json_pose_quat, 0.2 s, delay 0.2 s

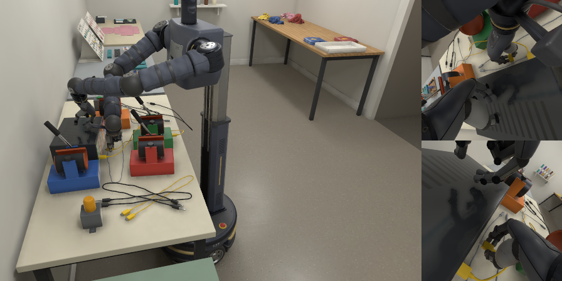R 458 -59 846, 11 -4 -99, -29 -96 1, 12, tips 15 34 124, 23 61 125, 5 60 124, -10 43 56, -22 42 51. L 560 -146 965, 50 -29 -82, 87 15 47, 28, tips 15 -25 124, 24 -68 126, 6 -68 125, -10 -40 66, -22 -39 60. Base. Camera 737 1316 1711, -45 -72 -52, -86 51 4
{"right": {"position": [0.458, -0.059, 0.846], "rotation": [0.011, 0.988, -0.145, 0.055], "gripper": 0.012, "thumb": [0.015, 0.034, 0.124], "index": [0.023, 0.061, 0.125], "middle": [0.005, 0.060, 0.124], "ring": [-0.010, 0.043, 0.056], "little": [-0.022, 0.042, 0.051]}, "left": {"position": [0.560, -0.146, 0.965], "rotation": [0.295, 0.649, 0.698, 0.064], "gripper": 0.028, "thumb": [0.015, -0.025, 0.124], "index": [0.024, -0.068, 0.126], "middle": [0.006, -0.068, 0.125], "ring": [-0.010, -0.040, 0.066], "little": [-0.022, -0.039, 0.060]}, "base": [0.000, 0.000, 0.000]}

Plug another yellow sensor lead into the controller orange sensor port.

{"right": {"position": [0.471, -0.056, 0.844], "rotation": [0.010, 0.984, -0.168, 0.058], "gripper": 0.000, "thumb": [0.018, 0.061, 0.111], "index": [0.022, 0.048, 0.120], "middle": [0.005, 0.048, 0.119], "ring": [-0.011, 0.042, 0.057]}, "left": {"position": [0.560, -0.147, 0.963], "thumb": [0.015, -0.026, 0.124], "middle": [0.006, -0.069, 0.126], "little": [-0.021, -0.039, 0.060]}}
